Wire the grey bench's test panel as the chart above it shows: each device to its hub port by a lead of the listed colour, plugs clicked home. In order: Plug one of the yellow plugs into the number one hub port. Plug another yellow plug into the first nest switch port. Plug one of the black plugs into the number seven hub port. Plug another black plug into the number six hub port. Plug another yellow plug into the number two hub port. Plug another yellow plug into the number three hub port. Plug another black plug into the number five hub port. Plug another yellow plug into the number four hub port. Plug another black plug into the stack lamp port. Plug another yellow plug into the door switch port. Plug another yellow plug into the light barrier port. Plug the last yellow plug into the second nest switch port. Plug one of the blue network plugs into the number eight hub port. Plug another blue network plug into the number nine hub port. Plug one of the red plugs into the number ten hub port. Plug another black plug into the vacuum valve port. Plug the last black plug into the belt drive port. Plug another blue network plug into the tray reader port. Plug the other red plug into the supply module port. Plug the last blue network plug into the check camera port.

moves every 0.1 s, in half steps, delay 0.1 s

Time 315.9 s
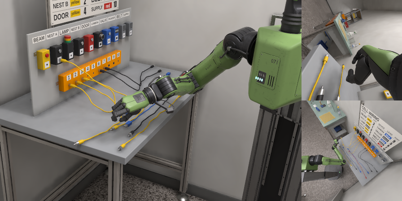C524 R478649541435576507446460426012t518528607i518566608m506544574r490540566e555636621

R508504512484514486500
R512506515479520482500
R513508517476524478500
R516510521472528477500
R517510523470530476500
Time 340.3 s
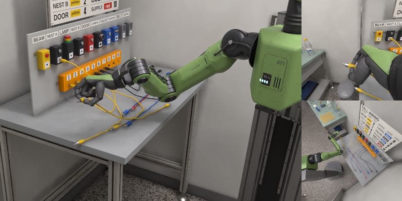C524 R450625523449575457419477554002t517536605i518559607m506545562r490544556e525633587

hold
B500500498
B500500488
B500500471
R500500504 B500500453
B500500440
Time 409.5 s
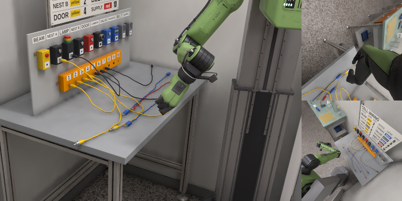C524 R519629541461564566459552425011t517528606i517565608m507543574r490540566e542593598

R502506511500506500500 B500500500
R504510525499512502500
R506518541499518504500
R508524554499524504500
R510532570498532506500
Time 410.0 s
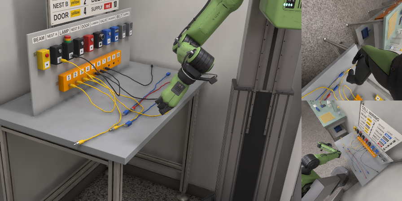C524 R521633548468564570449551430011t517528606i517565608m507543574r490540566e542592604

R511536581497536508500
R514540595497542509500
R516542602498546512500
R516542606497548514500
R518542607496548516500
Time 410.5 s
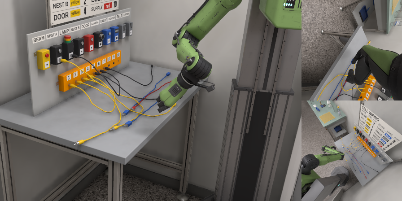C524 R525642570487564576425544450011t517528606i517565608m507543574r490540566e543588619

R518538607496548518500
R518536607497548520500
R518534607498550523500
R519530603497548525500
R520528601499548525500
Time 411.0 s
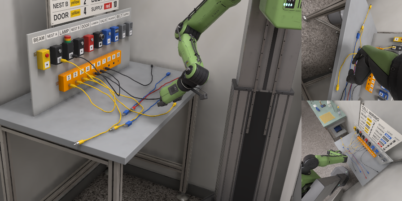C524 R531652597509566575405527487011t517528606i517565608m507543574r490540566e547583634

R520526597498546527500
R519522588501542526500
R518518577502536524500
R515514563501530522500
R512512549500524517500
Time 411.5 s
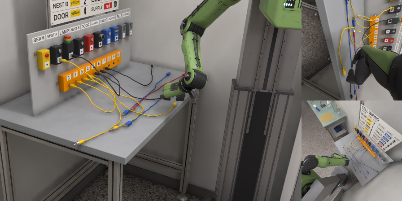C524 R536658620520569570403505523011t517528606i517565608m507543574r490540566e553581642

R508510535501516513500
R506506524501512509500
hold
R501500503
hold
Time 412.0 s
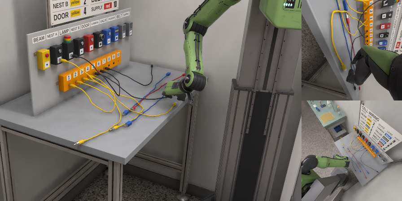C524 R538660627521570568406496534011t517528606i517565608m507543574r490540566e555581644

hold
R500512500t500501500i500498500
R501524503499502497500t501506498i501495498m500500498r500500498
R501534503497504497500t500502499i500498499m499500500r500499500
R500538500497502497500t501506498i501495498m500500498r500500498
R500534500497502497500t500498501i500502501m500500502r500500501
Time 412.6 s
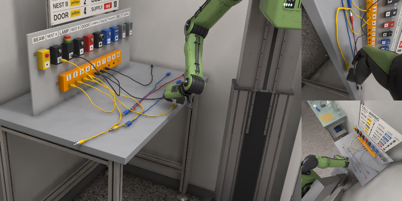C524 R538666627524571566407499535006t518532605i518562607m506543573r490540565e557583642

R500524500
R500512500499500497500
hold
Rt500503502i500497502
Rt500503501
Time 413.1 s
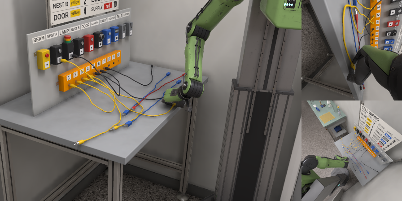C524 R538669627525571566407500536007t517532605i518563606m506543575r490540566e557585641

hold
Rt501503500i500496501
Ri500496501
Rt501499501
Rt501501499i500497499m500500499
Rt502508495i502490495m500500497r500500498
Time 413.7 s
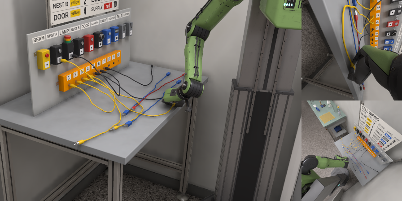C524 R538669627525571566407500536003t517534606i518561607m507543574r490540566e557584641

Rt503516491i503485491r500500497
Rt503516491i503484492m500500497
R501506498t503517491m500500497r500500497
Ri501483491m500500497r500500497
Rt502517490i502483491m500500497
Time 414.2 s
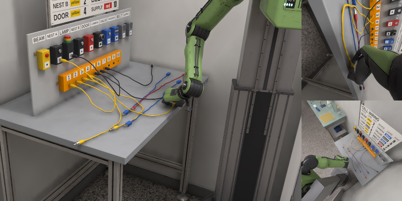C524 R538668627525571566407500536001t517536606i519560606m507543570r490540562e557584641

Rm500500497r500500497
hold
R501498498500500500500m500500497r500501497
R501484498501500503500
R498466495502496501500
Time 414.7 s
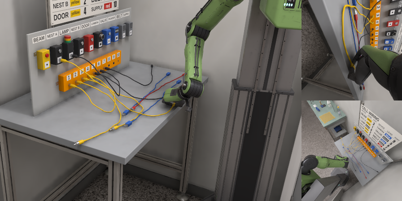C524 R538668627525571565407500536001t517535606i519560607m507543566r490541558e557584642

R494450483503486497500t502513492i502487492m500501498r500501498
R483448464504476489500t502509495i501491495m500501498
R471456445505464481500t501507496i500492496m500501498r500501499
R461466426505456474500m500501499r500502499
R455472413509452471500r500501500
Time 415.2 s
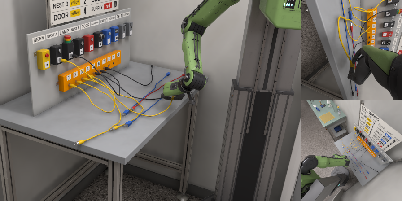C524 R534657618517567572402507517002t517535606i519560607m507545563r490542556e549580641

R454474406510452472500
R454474404512452473500
R454474404513454475500t502509495i502491495
R454474404515456476500t502511494i502489494
R455472402517458478500t502513492i503488492
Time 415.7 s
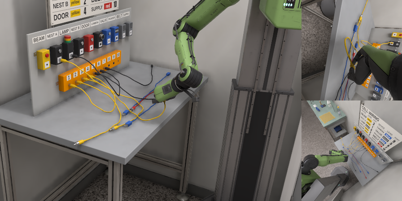C524 R521650595500557582408531478002t517535606i518559607m507545562r490543556e541584627

R457470403517460478500t502515491i503486492
R458470406516462480500t502517490i503485491
R462470413516464480500t502517490i500484490
R466472424513468483500i504484489
R472476436511474487500
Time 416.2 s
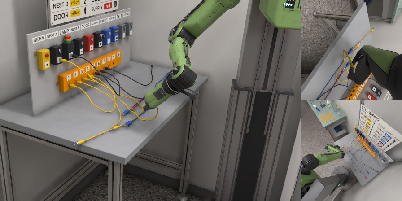C524 R509642571481547586427552456002t517535606i519559607m507545562r490543556e537587610

R479480452508480490500
R487486467505486493500t502513492i503487492
R492492480503492497500t501509495i502491495m500500499r500501499
R496496492501496498500t501507496i502493496
Ri501493496
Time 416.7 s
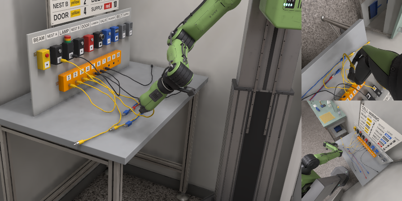C524 R504638561473544586438560450002t517535606i519559607m507545562r490544555e536588604

R502500501t500507496m500500501r500499501
hold
hold
hold
hold
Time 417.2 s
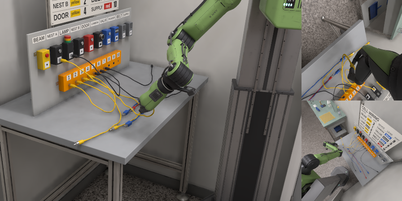C524 R504638562473544585438560449003t517535606i518559607m507545563r490543556e536588604

R502500501
hold
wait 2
B500500497
B500500490
B500500479
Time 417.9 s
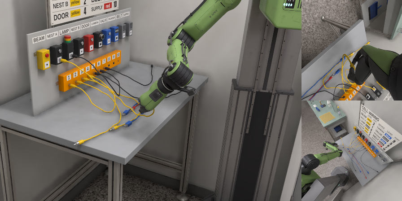C524 R504638563473544586437560450003t517535606i518559607m507545563r490543556e537588605

B500500468
R499500502 B500500457
B500500447
B500500438
R501500503 B500500431
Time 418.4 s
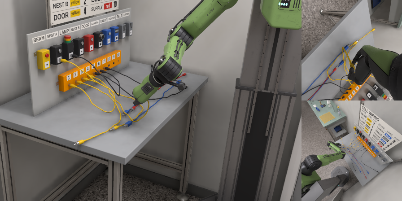C524 R499638584487544589430560460003t517535606i518559607m507545563r490543556e538588620

B500500425
R501500503500502500500 B500500421
R500500500 B500500418
R500500500 B500500415
B500500416
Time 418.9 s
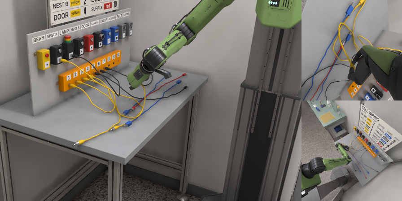C524 R499638627516544588421560485003t517535606i518559607m507545563r490543556e546588647

B500500417
B500500421
B500500425
B500500432
B500500439
